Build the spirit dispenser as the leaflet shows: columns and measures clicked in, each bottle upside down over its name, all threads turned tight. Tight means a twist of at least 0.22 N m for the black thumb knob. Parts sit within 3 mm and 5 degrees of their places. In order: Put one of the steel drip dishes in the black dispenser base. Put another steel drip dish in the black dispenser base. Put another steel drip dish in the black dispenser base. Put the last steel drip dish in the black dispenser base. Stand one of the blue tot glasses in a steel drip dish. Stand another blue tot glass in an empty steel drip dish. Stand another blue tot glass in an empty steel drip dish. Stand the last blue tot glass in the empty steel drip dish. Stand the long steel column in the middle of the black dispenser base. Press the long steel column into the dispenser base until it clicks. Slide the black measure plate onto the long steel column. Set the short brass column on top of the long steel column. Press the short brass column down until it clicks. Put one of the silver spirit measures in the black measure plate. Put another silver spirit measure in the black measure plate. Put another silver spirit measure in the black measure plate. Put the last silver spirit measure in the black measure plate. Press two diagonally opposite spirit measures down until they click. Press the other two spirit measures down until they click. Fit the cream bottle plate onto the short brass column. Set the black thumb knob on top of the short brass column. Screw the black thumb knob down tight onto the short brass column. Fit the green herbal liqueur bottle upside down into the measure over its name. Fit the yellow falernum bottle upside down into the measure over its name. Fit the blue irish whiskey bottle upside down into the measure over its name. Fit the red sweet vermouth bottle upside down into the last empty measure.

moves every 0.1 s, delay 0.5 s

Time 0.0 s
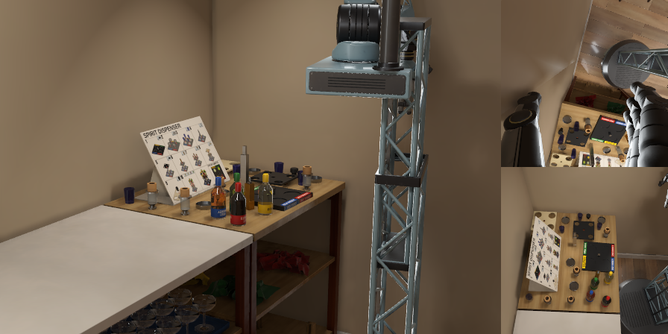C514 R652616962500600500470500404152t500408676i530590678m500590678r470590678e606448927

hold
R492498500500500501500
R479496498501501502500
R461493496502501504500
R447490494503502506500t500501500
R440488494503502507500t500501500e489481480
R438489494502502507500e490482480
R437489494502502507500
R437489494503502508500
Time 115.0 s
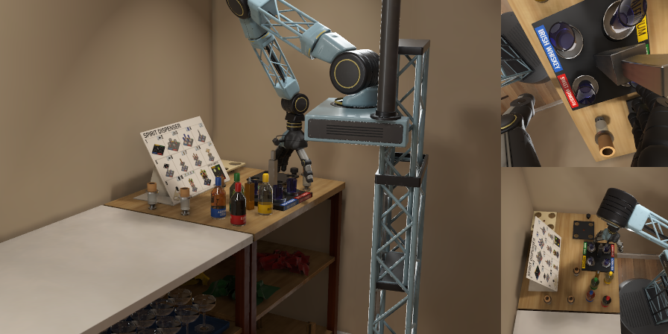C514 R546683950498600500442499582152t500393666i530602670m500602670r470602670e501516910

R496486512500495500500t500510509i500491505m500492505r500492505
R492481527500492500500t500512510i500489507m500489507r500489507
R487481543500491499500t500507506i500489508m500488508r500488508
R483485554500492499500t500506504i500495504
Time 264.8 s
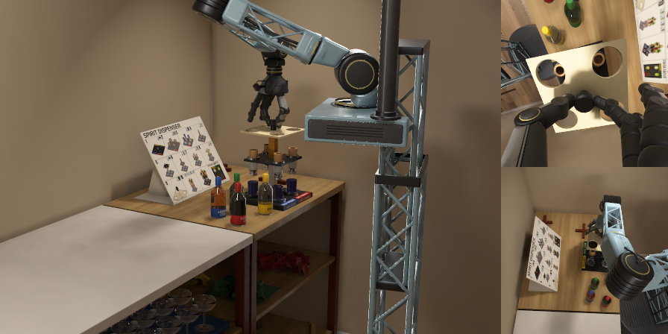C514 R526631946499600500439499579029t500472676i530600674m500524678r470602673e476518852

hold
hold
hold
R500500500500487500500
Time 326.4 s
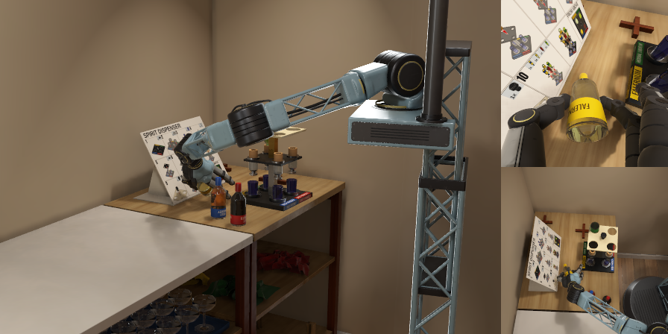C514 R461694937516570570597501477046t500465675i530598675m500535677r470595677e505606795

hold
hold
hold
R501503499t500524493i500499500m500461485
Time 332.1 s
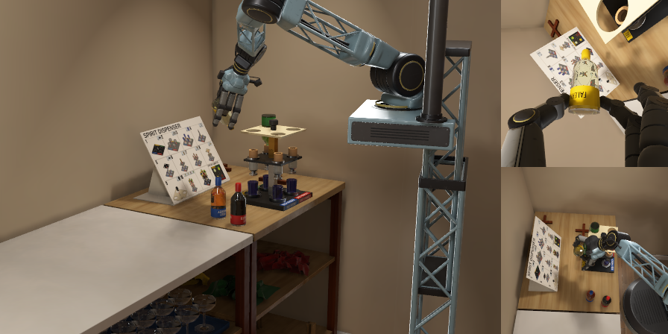C514 R483608933456578545504552414046t500464675i530595676m500534677r470595676e518505798

R515515505484509512500
R506515502489506508500
R502509501494503504500
R501503500
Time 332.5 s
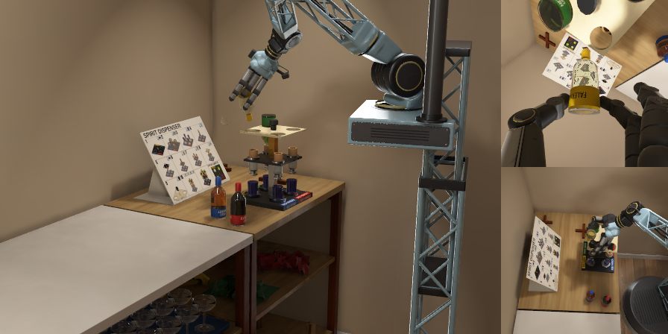C514 R505597940442574534475524406046t500464675i530595676m500534677r470595676e528486821

hold
hold
hold
R498510499499501498500
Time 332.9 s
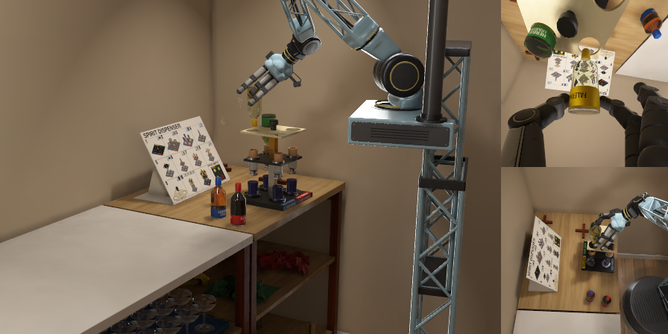C514 R510603942434571527461499408046t500464675i530595676m500534677r470595676e529484835

R496520498498501496500
R496528499e482521506
R499530499499500499500e480524510
R501531499
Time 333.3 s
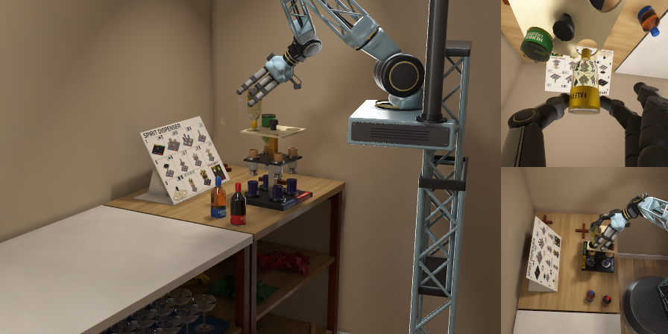C514 R510603942434571526461499408046t500464675i530595676m500534677r470595676e529484835

R501528499
R501521499
R501513500
R501507500
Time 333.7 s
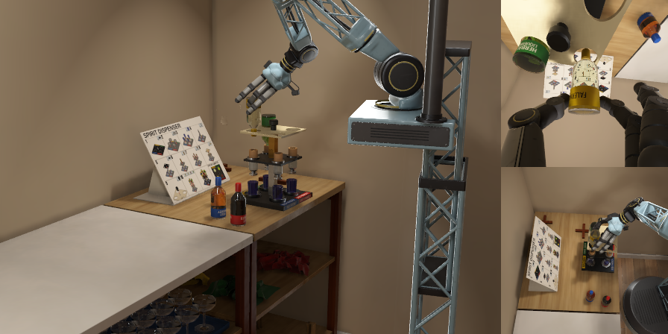C514 R509612941437573526461498408046t500464675i530595676m500534677r470595676e525489837

R501504500
R501502499
hold
hold
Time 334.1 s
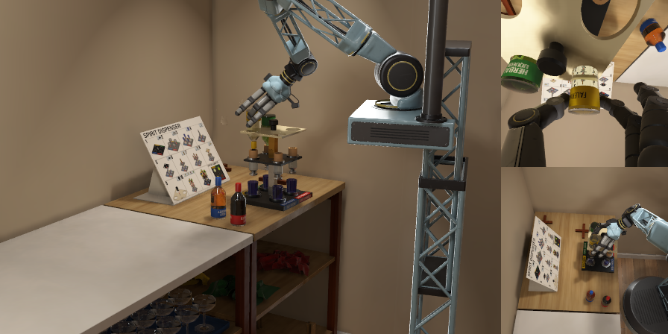C514 R509623941437573525461498408046t500464675i530595676m500534677r470595676e518499842

R500499499
R500497499
R500498500500500500500
R501498500500500501500
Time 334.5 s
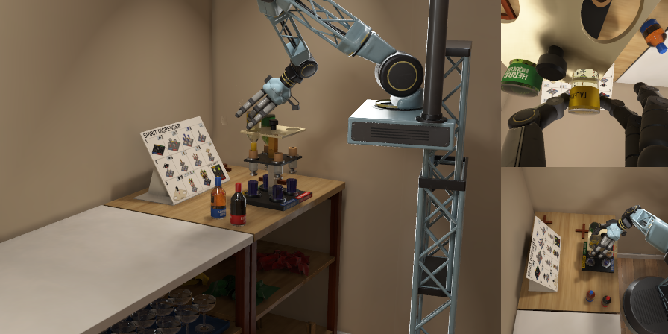C514 R509624941437573526460498408046t500464675i530595676m500534677r470595676e517499842

R501500500
R501501500500500501500
R500502500
R500502499
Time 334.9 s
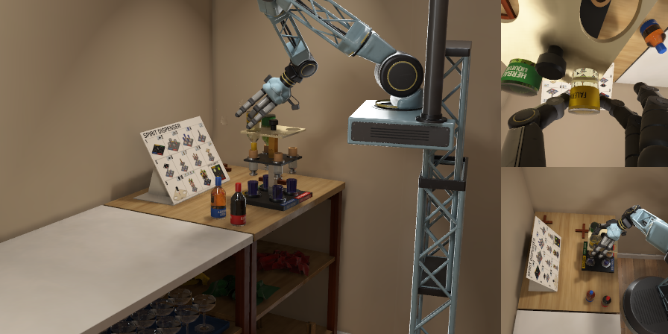C514 R509624941437573525461498408046t500464675i530595676m500534677r470595676e518499842

R500503499
hold
R500503500
hold
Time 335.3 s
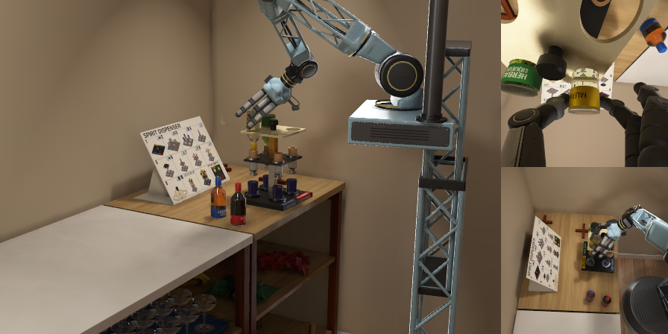C514 R509624941436573526460497408046t500464675i530595676m500534677r470595676e518499843

hold
R500499500
R500496500
R500496500
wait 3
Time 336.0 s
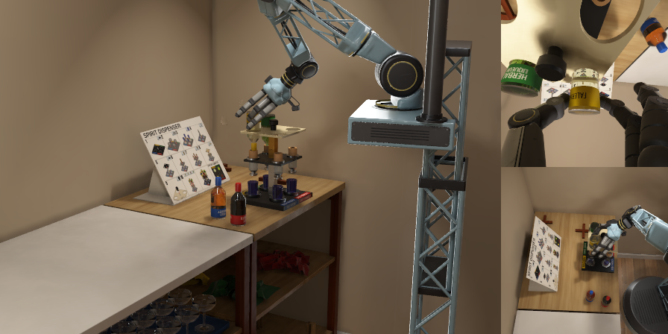C514 R509624941436572526461498408046t500464675i530595676m500534677r470595676e518499843

R500499500
R500499500501500501500
hold
R500499500e498503499
hold
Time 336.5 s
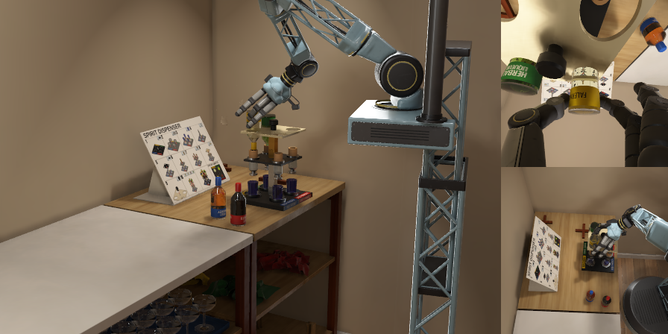C514 R509623941436573525460497408046t500464675i530595676m500534677r470595676e518498843

hold
R500500500
R501502500
R501503500
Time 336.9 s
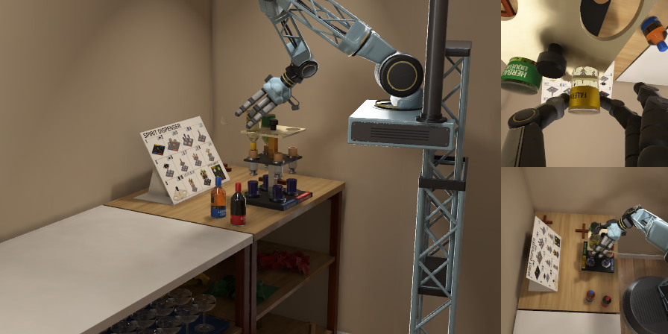C514 R509623941436572526461498408046t500464675i530595676m500534677r470595676e518499843

R500502500
R500502499
R501502499
hold
hold
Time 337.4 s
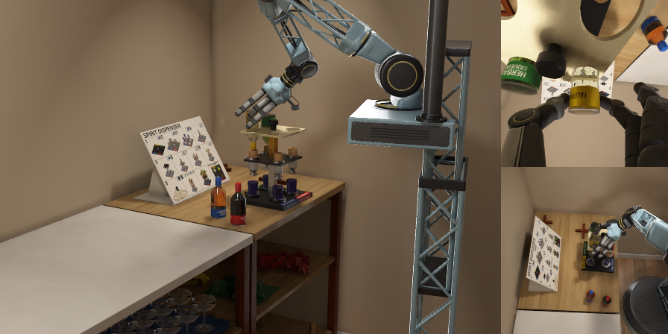C514 R509623941436572526461498408046t500464675i530595676m500534677r470595676e517500843

hold
R500506500
R500513500
R501514500
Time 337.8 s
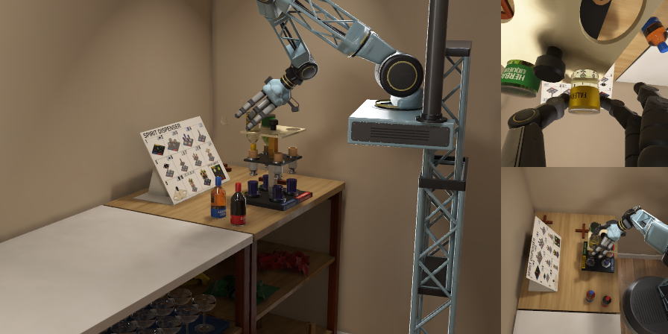C514 R509625941436572526461498408046t500464675i530595676m500534677r470595676e517501843

R501509500
hold
hold
hold
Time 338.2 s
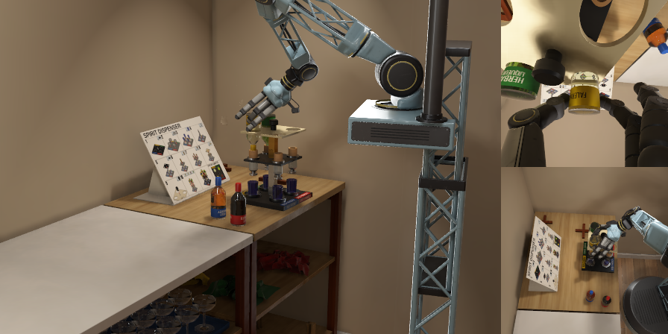C514 R509627941436572526461498408046t500464675i530595676m500534677r470595676e516501843

R500499500t500517495m500474492
Rt500501500m500499500
Rt500499500m500500501
Rm500500499
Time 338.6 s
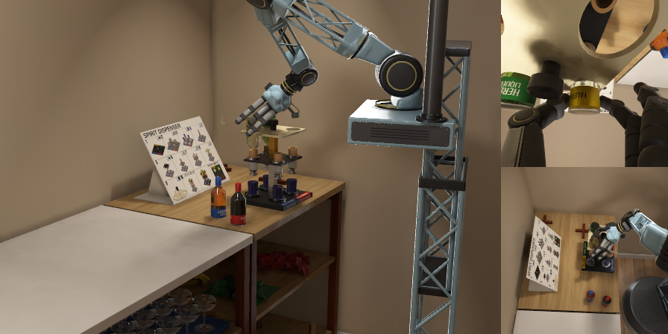C514 R509630941436572526460498408046t500464675i530595676m500534677r470595676e514505845

Rt500499500
R501497500t500499500m500500499
R501488500t500495500i500502499m500504500r500502499
R500477499502497498500t500492500i500515492m500508501r500515492e509484486
R498468496510488491500i500517491r500517491e508484469
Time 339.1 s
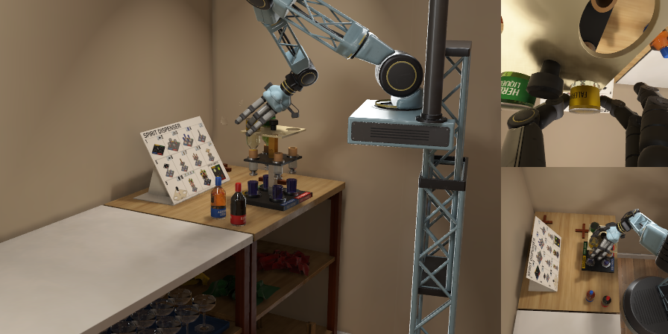C514 R509630941436572526460498408051t500462676i530595676m500537678r470595676e514505845

R495467492518479485500t500496500i500520488m500504500r500516490e504489456
R490480484521473481500i500516489m500501500r500516489e497502449
R487498476522470480500i500512491r500513490e490517446
R482517468521468479500i500508493e485532443
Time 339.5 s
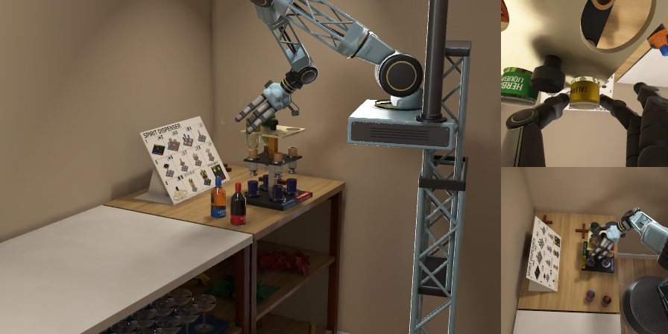C514 R509627942435572526461498408055t500460676i530596676m500538677r470596676e515503845

R479529462520468480500r500504497e483541441
R478536459519467480500i500503497r500504497e485547440
R479537459517467480500i500504497r500503497e490548441
R479537459515466480500e495547444
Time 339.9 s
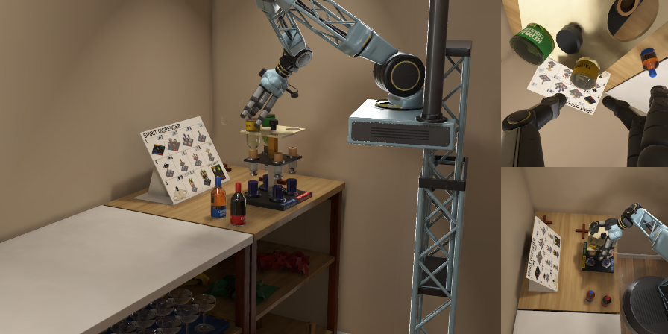C514 R507617937444579525494526404065t500455676i530619662m500544678r470618663e517499829

R479536459514465480500i500503497e499547446
R479537459513465480500i500501499r500503498e503546450
R479537459511464480500e506544454
R479537460509464481500r500502498e508541458
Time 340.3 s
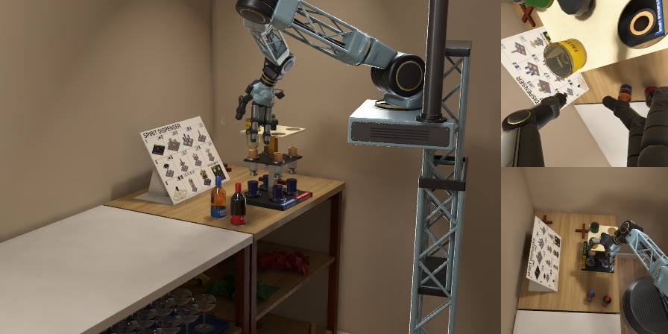C514 R497631919458587525553546429065t500455676i530622659m500544678r470625657e509520799

R479536460508464481500e510540463
R480534462506465482500e510537468
R482530466504469484500
R487523475502477488500
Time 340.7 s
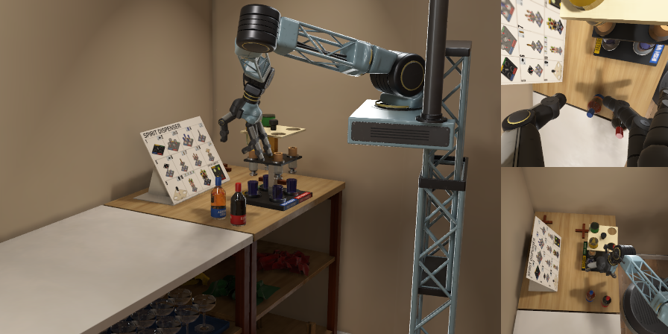C514 R490645904471592525588536469065t500455676i530625657m500544678r470623658e509534783

R492515484501485492500
R496507492500492497500
hold
R500500500500500500500
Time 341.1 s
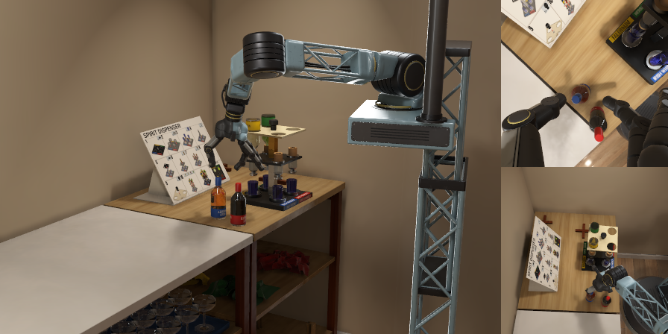C514 R480661886486596523596508526065t500455676i530625657m500544678r470625657e514555764

hold
hold
hold
hold
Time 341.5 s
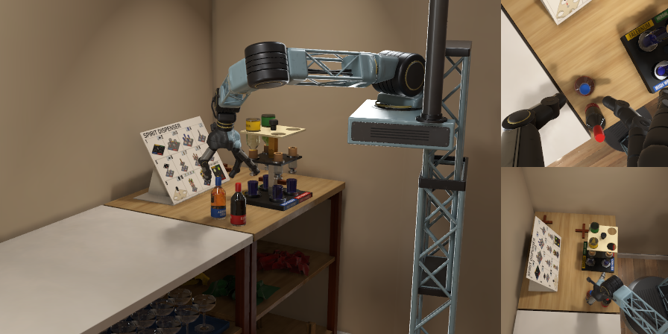C514 R478665881489597522591501540065t500455676i530625657m500544678r470625657e515558762

R500509502
R500519504
R499528506500500501500e494519506
R499531506e493522509
R499530506e494523508
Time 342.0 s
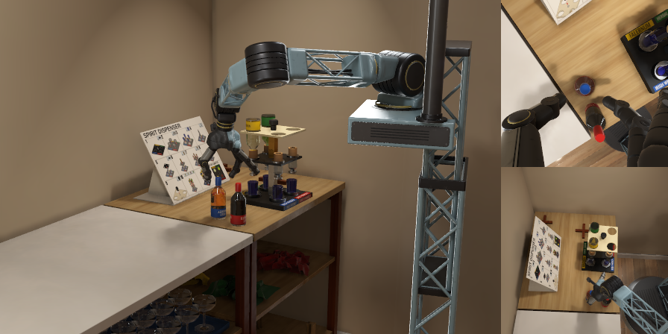C514 R478665881489597522592501540065t500455676i530625657m500544678r470625657e515558762

R498526506
R498519505
R499512503
R500506501
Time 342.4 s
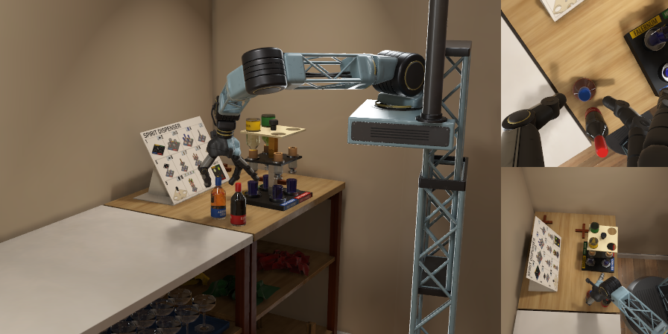C514 R478674883489597522592501540065t500455676i530625657m500544678r470625657e513562764

R500502500
hold
hold
Rt500502500m500498500
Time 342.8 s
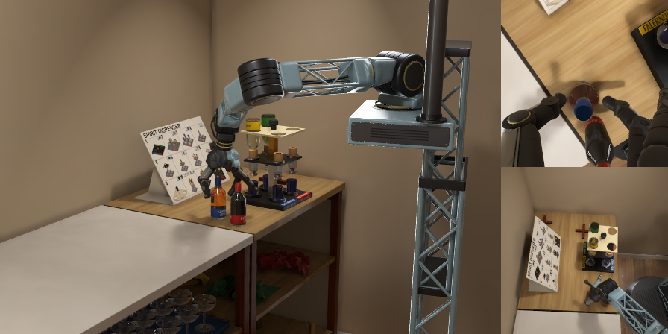C514 R477684885489597522592501540065t500455676i530625657m500544678r470625657e511570767

Rt500505500m500495500
Rt500508500m500492500
Rt500511500m500489500
Rt500501500m500499500
Rt500503500i500498502m500496499r500498502
Rt500507498i500493506m500489497r500493506
Rt500513497m500481495
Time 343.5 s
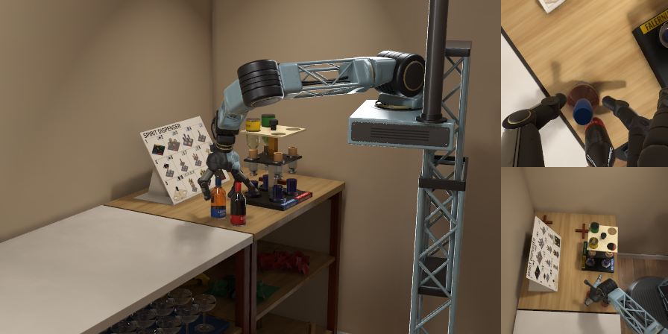C514 R477685885489597523592502540061t500457676i530625657m500541678r470625657e511571767

Rt500512497i500492506r500492506
Rt500515497i500492506m500480495r500492506
Ri500492506r500492506e495480510
Ri500492505r500492505e494471512
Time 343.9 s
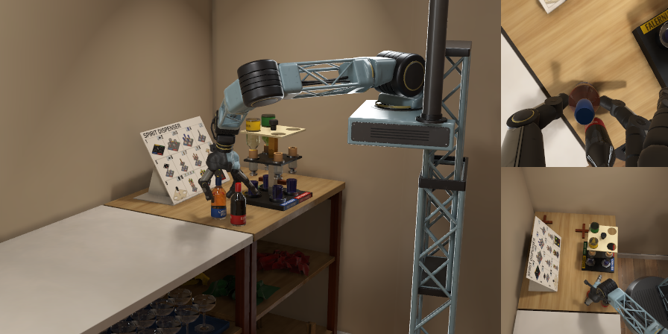C514 R477685885488597523592502540051t500461676i530624657m500536678r470624658e511571767

Ri500492505r500492505e494472514
Ri500492505r500492505e495476514
R500500500i500492505m500479494r500492505e495476515
Ri500492505r500492504e496478514
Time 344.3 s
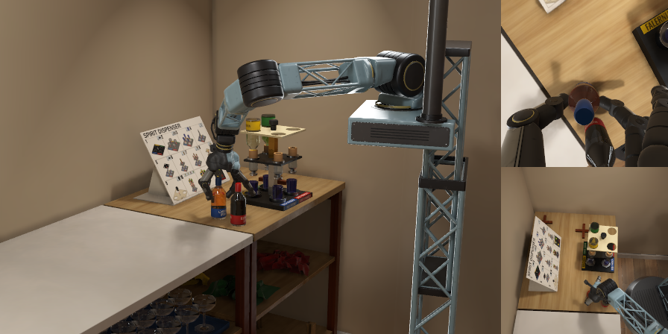C514 R477685885489597523592502540048t500462675i530616664m500533677r470615664e511571767

Re496479515
R498499501497501499500e493474525
R493495505492503498500i500499500r500496502e489471539
R484490511486506497500e485479551
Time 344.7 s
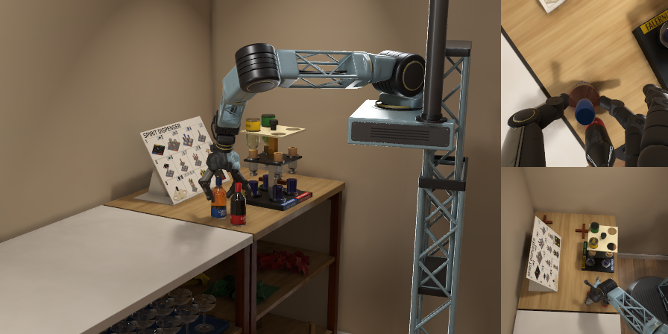C514 R477685885488597523592502540047t500463676i530606671m500534678r470606671e509560773

R473486517480508495500e482488562
R469487520477509493500i500498501
R474496519476510491500
R483506514479509492500
